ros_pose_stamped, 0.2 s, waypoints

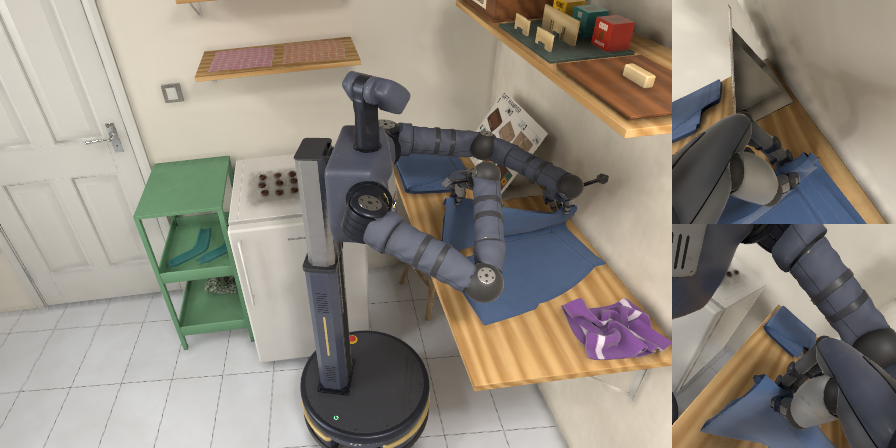R 307 64 229, -9 20 -98, -36 91 22, 0, tips 14 36 124, 22 48 125, 4 48 126, -12 47 122, -27 88 109. L 669 212 112, 25 16 -95, 24 -97 -10, 2, tips 16 -34 124, 22 -50 126, 6 -51 126, -12 -47 121, -28 -88 109. Base. Camera 241 -1255 1103, -19 78 -59, 98 18 -7
right_pose: {position: {x: 0.3073, y: 0.0644, z: 0.2290}, orientation: {x: 0.186, y: -0.976, z: -0.108, w: 0.025}}
right_gripper: {position: 0.0000}
right_thumb: {thumb_x: 0.0142, thumb_y: 0.0359, thumb_z: 0.1239}
right_index: {index_x: 0.0218, index_y: 0.0484, index_z: 0.1251}
right_middle: {middle_x: 0.0042, middle_y: 0.0482, middle_z: 0.1262}
right_ring: {ring_x: -0.0123, ring_y: 0.0470, ring_z: 0.1216}
right_little: {little_x: -0.0274, little_y: 0.0883, little_z: 0.1095}
left_pose: {position: {x: 0.6692, y: 0.2116, z: 0.1122}, orientation: {x: -0.982, y: -0.111, z: -0.137, w: 0.068}}
left_gripper: {position: 0.0016}
left_thumb: {thumb_x: 0.0164, thumb_y: -0.0342, thumb_z: 0.1241}
left_index: {index_x: 0.0217, index_y: -0.0503, index_z: 0.1257}
left_middle: {middle_x: 0.0064, middle_y: -0.0512, middle_z: 0.1257}
left_ring: {ring_x: -0.0123, ring_y: -0.0472, ring_z: 0.1212}
left_little: {little_x: -0.0276, little_y: -0.0883, little_z: 0.1095}
base: {forward: 0.0000, left: 0.0000, turn_left: 0.000}

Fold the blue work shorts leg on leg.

right_pose: {position: {x: 0.3041, y: 0.0762, z: 0.2292}, orientation: {x: 0.207, y: -0.972, z: -0.107, w: 0.027}}
right_thumb: {thumb_x: 0.0199, thumb_y: 0.0724, thumb_z: 0.1049}
right_index: {index_x: 0.0186, index_y: 0.0274, index_z: 0.1141}
right_middle: {middle_x: 0.0056, middle_y: 0.0362, middle_z: 0.1188}
right_ring: {ring_x: -0.0122, ring_y: 0.0469, ring_z: 0.1211}
right_little: {little_x: -0.0270, little_y: 0.0884, little_z: 0.1098}
left_pose: {position: {x: 0.6604, y: 0.2383, z: 0.1125}, orientation: {x: -0.979, y: -0.133, z: -0.136, w: 0.071}}
left_gripper: {position: 0.0000}
left_thumb: {thumb_x: 0.0197, thumb_y: -0.0709, thumb_z: 0.1052}
left_index: {index_x: 0.0181, index_y: -0.0272, index_z: 0.1136}
left_middle: {middle_x: 0.0051, middle_y: -0.0392, middle_z: 0.1193}
left_ring: {ring_x: -0.0123, ring_y: -0.0478, ring_z: 0.1212}
left_little: {little_x: -0.0271, little_y: -0.0879, little_z: 0.1099}
base: {forward: 0.0000, left: 0.0000, turn_left: -0.033}
